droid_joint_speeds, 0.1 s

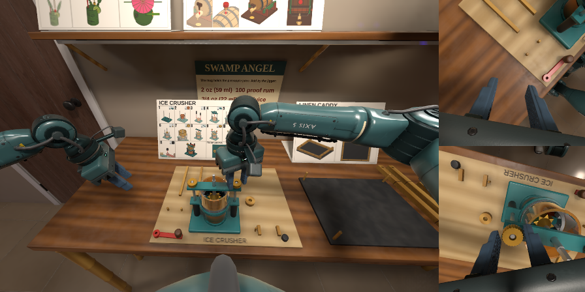R joints 94 24 -89 105 -86 91 -124, 407 -42 204, 0 0 -100, -43 90 0, 34. L joints 73 76 -72 116 -86 75 -22, 422 288 184, 17 -30 -94, -87 -49 0, 41. Torso joints 410. Base. Camera 116 2 552, 80 2 -61, 2 -100 0

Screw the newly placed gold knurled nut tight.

[-0.01, 0.01, -0.01, 0.03, -0.02, -0.01, -0.02, 0.69, 0.00, 0.00, 0.00, 0.00, 0.00, 0.00, 0.00, 0.63, 0.000, 0.000, 0.000, 0.00]
